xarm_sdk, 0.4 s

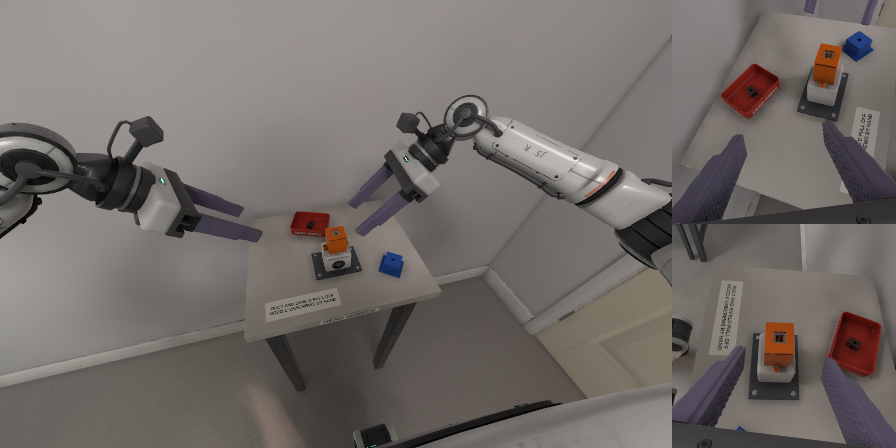R 501 -149 938, 6 64 -76, 100 -9 0, 80. L 504 89 964, 29 -60 -75, -90 -44 0, 80. Base. Camera 150 -18 1270, 70 -16 -70, -22 -98 0
right.set_servo_cartesian([501.1, -148.8, 937.7, 179.7, -40.1, 84.8])
right.set_gripper_position(528)
left.set_servo_cartesian([503.7, 88.9, 964.2, -179.8, -41.6, -64.2])
left.set_gripper_position(531)
base.move(0.0, 0.0, 0.0)

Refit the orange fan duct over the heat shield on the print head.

right.set_servo_cartesian([505.7, -237.6, 953.8, 180.3, -41.0, 71.9])
left.set_servo_cartesian([503.7, 88.9, 964.1, -179.7, -41.5, -64.2])
base.move(-0.1, 0.0, 0.0)
